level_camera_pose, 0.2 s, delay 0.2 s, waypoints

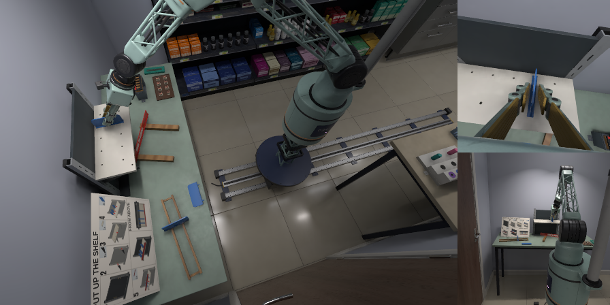R -548 830 589, -58 79 -18, -30 0 96, 26. Base. Camera 1121, 2 89 45, 100 -2 0
R363707397442579482470500596026 B500500500

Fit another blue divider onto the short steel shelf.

R373697399442579482471500596026 B500499500
